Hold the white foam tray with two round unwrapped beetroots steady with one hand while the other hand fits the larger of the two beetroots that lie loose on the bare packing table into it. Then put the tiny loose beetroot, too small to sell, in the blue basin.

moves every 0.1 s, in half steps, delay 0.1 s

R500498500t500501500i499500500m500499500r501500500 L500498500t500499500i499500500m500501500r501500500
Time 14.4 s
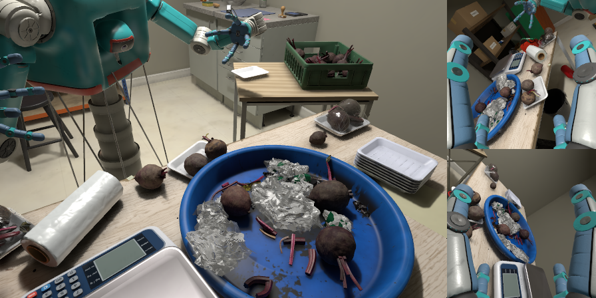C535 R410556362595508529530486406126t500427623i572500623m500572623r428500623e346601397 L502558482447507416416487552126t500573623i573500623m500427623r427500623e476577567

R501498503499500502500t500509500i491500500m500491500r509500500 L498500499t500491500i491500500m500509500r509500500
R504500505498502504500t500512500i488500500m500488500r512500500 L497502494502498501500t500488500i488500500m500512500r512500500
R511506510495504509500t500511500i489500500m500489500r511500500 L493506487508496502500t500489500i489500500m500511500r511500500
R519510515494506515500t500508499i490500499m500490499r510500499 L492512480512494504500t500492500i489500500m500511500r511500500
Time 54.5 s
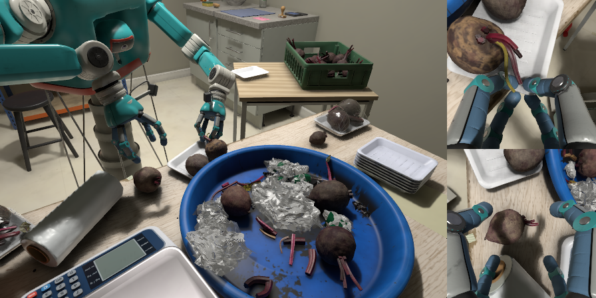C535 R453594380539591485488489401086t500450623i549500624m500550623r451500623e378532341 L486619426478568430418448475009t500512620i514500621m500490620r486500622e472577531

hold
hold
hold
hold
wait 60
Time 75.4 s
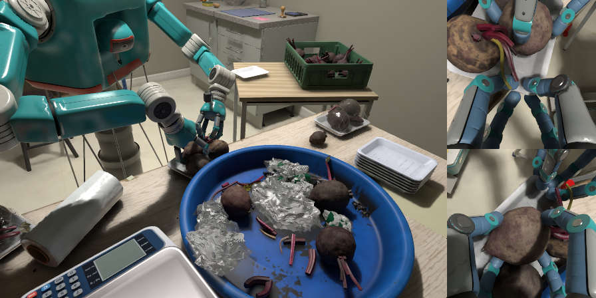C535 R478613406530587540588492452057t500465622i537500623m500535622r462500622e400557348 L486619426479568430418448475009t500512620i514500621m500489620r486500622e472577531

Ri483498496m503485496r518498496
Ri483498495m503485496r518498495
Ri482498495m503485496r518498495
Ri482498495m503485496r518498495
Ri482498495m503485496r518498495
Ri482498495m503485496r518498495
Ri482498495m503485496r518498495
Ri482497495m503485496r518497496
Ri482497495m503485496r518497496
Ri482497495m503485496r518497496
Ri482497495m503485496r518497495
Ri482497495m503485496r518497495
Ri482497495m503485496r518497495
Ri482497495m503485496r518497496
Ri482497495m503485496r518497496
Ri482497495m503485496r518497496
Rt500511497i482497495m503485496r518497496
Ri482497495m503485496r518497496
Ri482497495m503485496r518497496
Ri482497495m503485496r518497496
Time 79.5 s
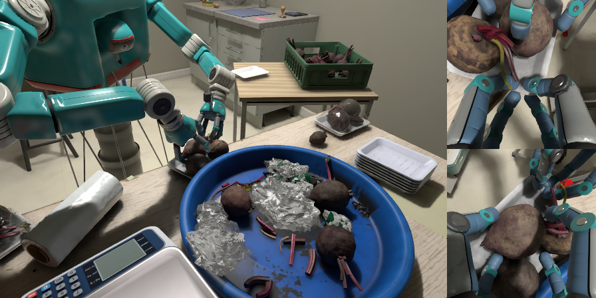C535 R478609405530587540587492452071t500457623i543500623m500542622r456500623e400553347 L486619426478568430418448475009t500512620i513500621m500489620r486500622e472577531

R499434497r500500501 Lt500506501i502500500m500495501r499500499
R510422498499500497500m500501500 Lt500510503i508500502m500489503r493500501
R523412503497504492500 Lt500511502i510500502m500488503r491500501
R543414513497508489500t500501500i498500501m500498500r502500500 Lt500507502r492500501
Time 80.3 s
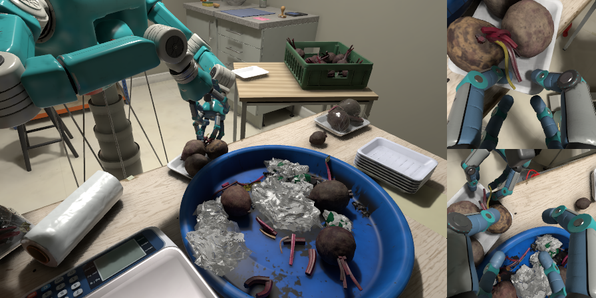C535 R497581410543584532581479446066t500460623i539500623m500539623r461500623e415545350 L486618427478568430418448475034t500524623i523500623m500477623r476500623e472577532

R588470535494510486500t500503500i496500500m500496500r504500500 L504472527
R590470535494510486500t500499501i503500501m500503501r497500501 L502464539
R590472535492510485500i507500501 L500454552
R590470535492512485500 L498446564t500508500i508500500m500491500r492500500
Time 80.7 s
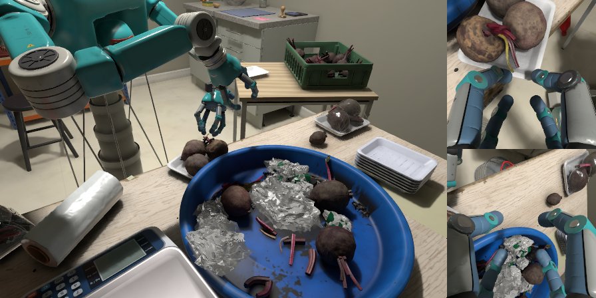C535 R514576416553581526575470442059t500463623i535500623m500535623r465500623e427545358 L487613433479568430418448475034t500524623i523500623m500477623r476500623e475576537

R588470535494512486500 L493440575
R589468533494510486500 L487442577i507500500m500493500
R589470533494510486500 L485450569
R590470535494510486500 L485464551
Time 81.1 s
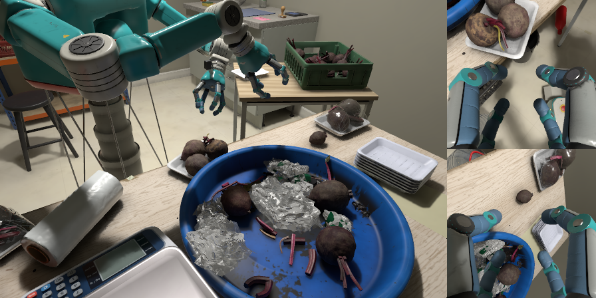C535 R534570424562576517567459438063t500462623i538500623m500538623r462500623e441543371 L486601449479568430418448475049t500531624i531500623m500469623r469500623e478575553

R588470535492510485500 L490476533
R581472531494508486500 L493484517
R569476527496506491500 L496492507
R552480521498504495500
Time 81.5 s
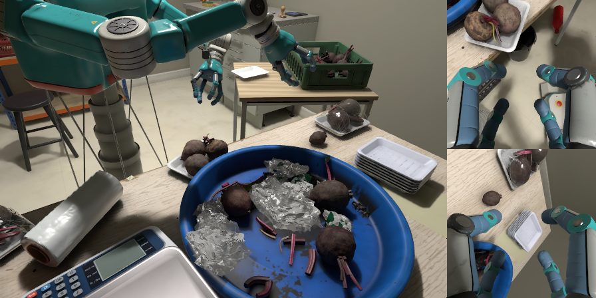C535 R553565430570571510559450436063t500462623i538500623m500538623r462500623e452538387 L484596455479568430418448475050t500532623i532500623m500468623r468500623e479573561

R534484513
R517492507
hold
hold
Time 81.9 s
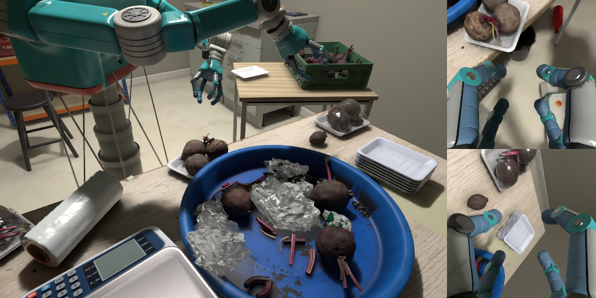C535 R559563433571570508557449435063t500462623i538500623m500538623r462500623e457535397 L484597455478568430418448475050t500532623i532500623m500468623r468500623e479573562

hold
R498496499
R498500499 L498500499
R500510500e502506496 L498510499e502512501
R500524500e503516495 L497524501e507522504
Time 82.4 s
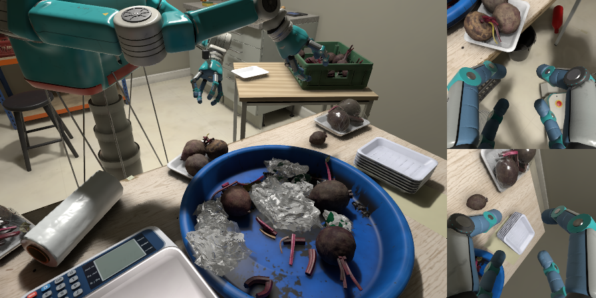C535 R559563433571570509557449435063t500462623i538500623m500538623r462500623e457535397 L484597455478568430418448475050t500532623i532500623m500468623r468500623e479573561

R500538500e505528491 L499538502e509532505
R497546501e503534490 L500546500e509536505
R497552501e503538490 L498550499e507540504
R497546501e505538491 L497544501e508540502
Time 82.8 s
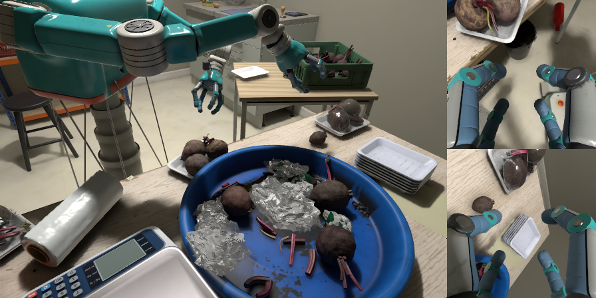C535 R560573433571570508557449435063t500462623i538500623m500538623r462500623e457540395 L484607455478568430418448475050t500532623i532500623m500468623r468500623e480580562

R499540502e505538494 L499540502e508540502
R498536499e505536494 L500538500e508540502
R498538499e505536491 L498538499e506540501
R497540501e505538494 L497540501e506540501
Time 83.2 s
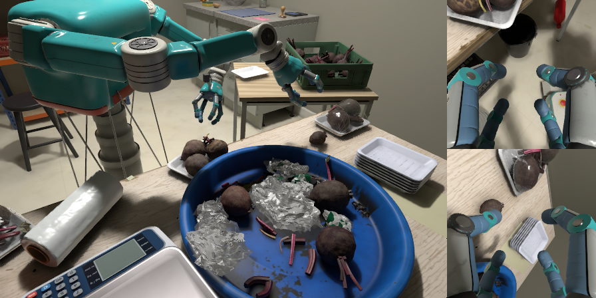C535 R560582433571570508557449435063t500462623i538500623m500538623r462500623e458549393 L484616455478568430418448475050t500532623i532500623m500468623r468500623e482588563

R497536501e505536494 L499536502e508538502
R497532501e506534492 L499534502e509538500
R498534499e506534492 L498536499e509540500
R498536499e506536492 L498536499e509540500
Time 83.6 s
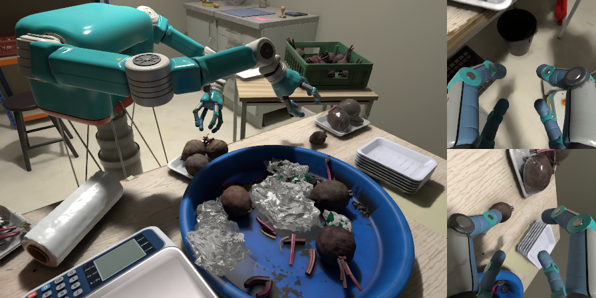C535 R560591433571569508557449435063t500462623i538500623m500538623r462500623e459556391 L484625455478568430418448475050t500532623i532500623m500468623r468500623e484597563

R499536502e506536492 L500536500e509540500
R497532501e506534492 L499534502e511538501
R497524501e507530490 L497526501e512534502
R497510501e506520492 L498512499e513524500
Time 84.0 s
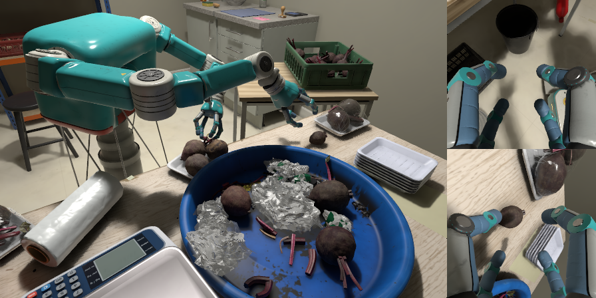C535 R560600433571570508557449435063t500462623i538500623m500538623r462500623e461565389 L484634455478568430418448475050t500532623i532500623m500468623r468500623e486607563

R497498501e504504497
hold
hold
hold
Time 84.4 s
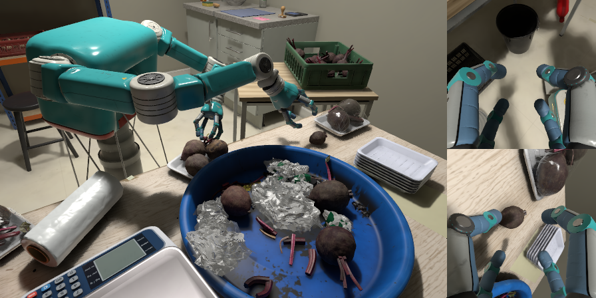C535 R559599433572569508557449435063t500462623i538500623m500538623r462500623e461566388 L484634455479568430418448475050t500532623i532500623m500468623r468500623e487608563

R500500500
R500498500t500501500i499500500m500499500r501500500
R503504499
R511514497500502500500
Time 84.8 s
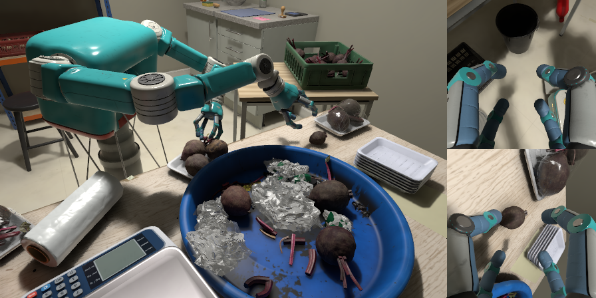C535 R560600433572569508557449435063t500462623i538500623m500538623r462500623e461566388 L484634455478568430418448475050t500532623i532500623m500468623r468500623e487608563

R520528492500504500500
R530538491500504500500
R536546492500504500500
R536548492500504500500
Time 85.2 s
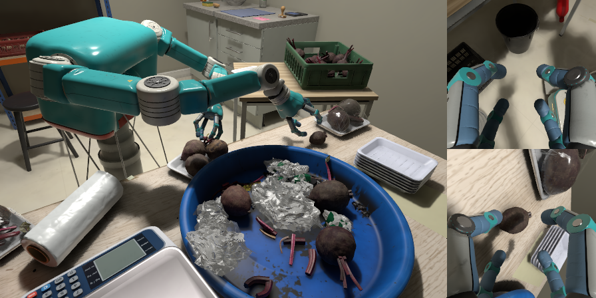C535 R566608431571570506555449434062t500463623i538500623m500538623r463500623e463570395 L484634455478568430418448475050t500532623i532500623m500468623r468500623e487608563

R532542494
R527530496
R521520499499502497500
R513512500t500508500i493500500m500493500r507500500
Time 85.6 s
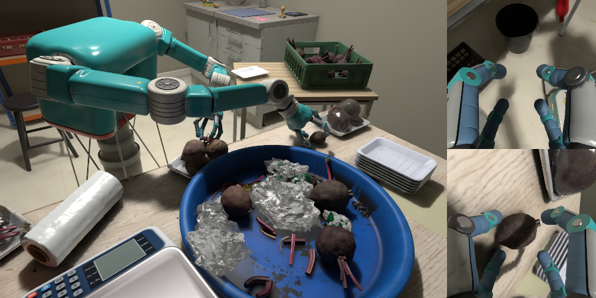C535 R572616430571570506555450433062t500463623i538500623m500538623r463500623e465574402 L484634455478568430418448475050t500532623i532500623m500468623r468500623e487608563

R509508500t500513500i488500500m500488500r512500500
R506506501t500513500i488500500m500488500r512500500
R502504501t500513500i488500500m500488500r512500500
R499502502t500500499i498500500m500495500r499500500
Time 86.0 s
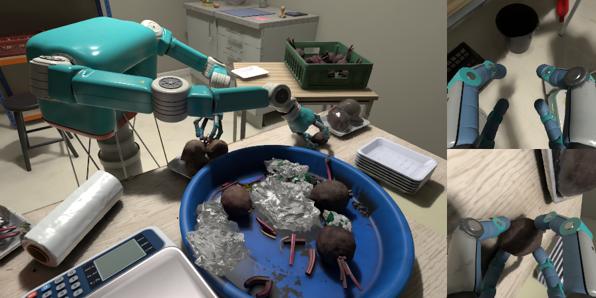C535 R574618430572569505554449433040t500474624i528500623m500528623r472500624e466575408 L484634455478568430418448475050t500532623i532500623m500468623r468500623e487608563

R497504501t500505497i493500497m500493497r507500497
Rt500511494i485500493m500486493r515500493
R497504501t500516493i479500490m500479490r521500490
Ri479500491r520500491
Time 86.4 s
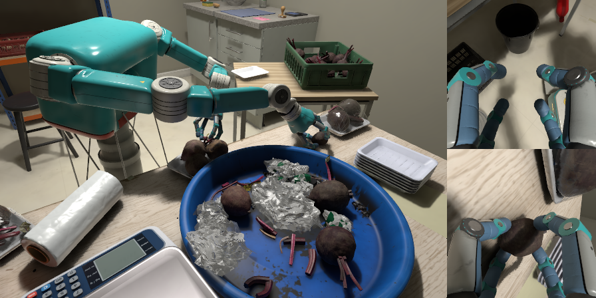C535 R574618430572569505554449433037t500476623i527500623m500527623r474500623e466575408 L484634455478568430418448475050t500532623i532500623m500468623r468500623e487608563

Rm500480492r520500492
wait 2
R497494501
R497484501
R500464500
R498442499
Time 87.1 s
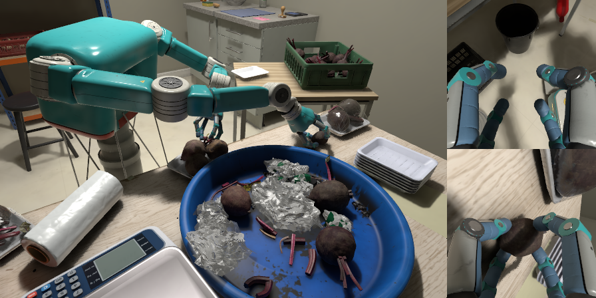C535 R574615430572569505554449433037t500476623i527500623m500526623r474500623e466574407 L484634455478568430418448475050t500532623i532500623m500468623r468500623e487608563

R494426490499500502500
R487416477501502503500
R476418456502504505500
R464428434500506509500
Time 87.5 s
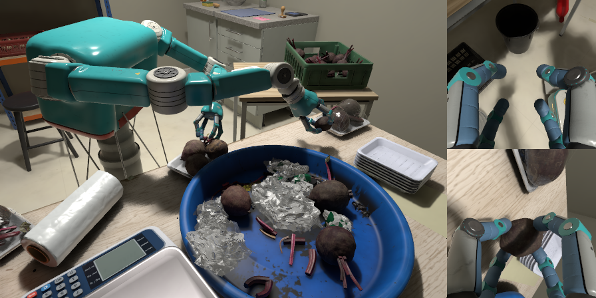C535 R571599425571571504554450432037t500476623i527500623m500526623r474500623e465565400 L484634455478568430418448475050t500532623i532500623m500468623r468500623e487608563

R456454416500508509500
R449476408500508509500
R446492400502508510500
R448494401502508510500
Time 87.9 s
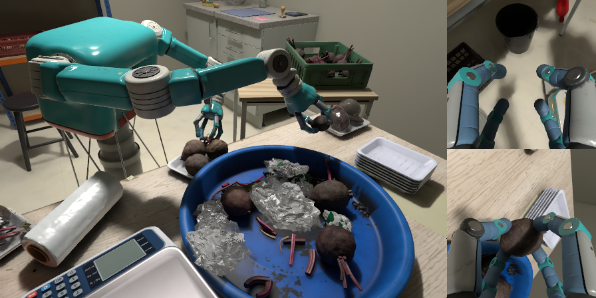C535 R563593408566575501553453429037t500476623i527500623m500526623r474500623e460561387 L484634455478568430418448475050t500532623i532500623m500468623r468500623e487608563

R449496403502508510500
R449496403502508510500
R447496403500510509500
R447496403500510509500
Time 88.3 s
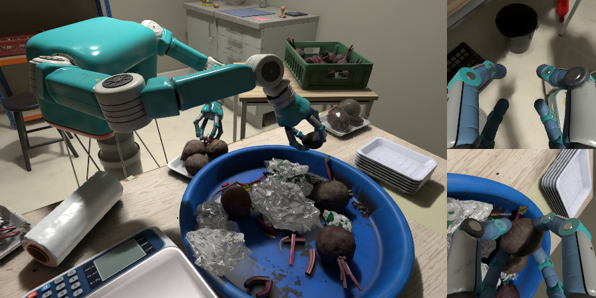C535 R552593387561579498552458425037t500476623i527500623m500526623r474500623e451560371 L484634455478568430418448475050t500532623i532500623m500468623r468500623e487608563

R447496403499508511500
R450496402499508511500
R449496403502508510500
R447496403502508510500
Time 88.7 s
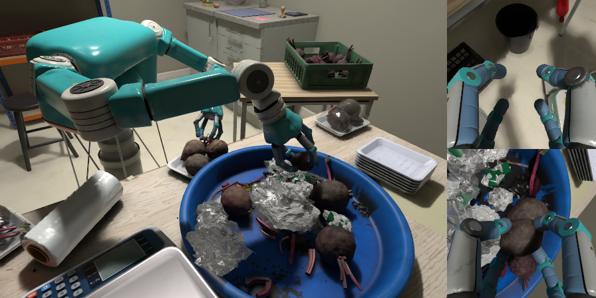C535 R539593363554584494549462422037t500476623i527500623m500526623r474500623e439559359 L484634455478568430418448475050t500532623i532500623m500468623r468500623e487608563

R447496403500508509500
R450500402500508509500
R451512404500508509500
R453530412500508509500
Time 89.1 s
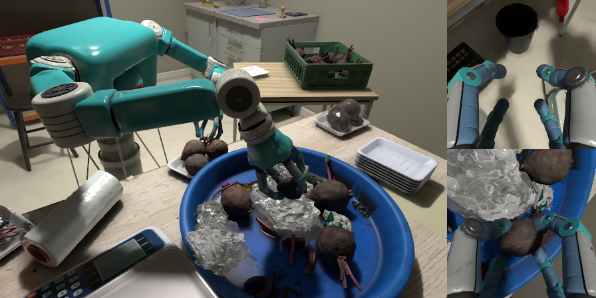C535 R530594345548587491548466419037t500476623i527500623m500526623r474500623e433558354 L484634455478568430418448475050t500532623i532500623m500468623r468500623e487608563

R462552431
R473568452
R483568471500502500500
R490558488
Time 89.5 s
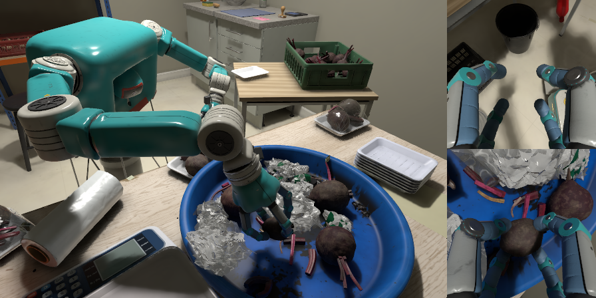C535 R522608331545589490546468417037t500476623i527500623m500526623r474500623e427564350 L484634455478568430418448475050t500532623i532500623m500468623r468500623e487608563

R496542498
R497528501
R499518502
R499514502
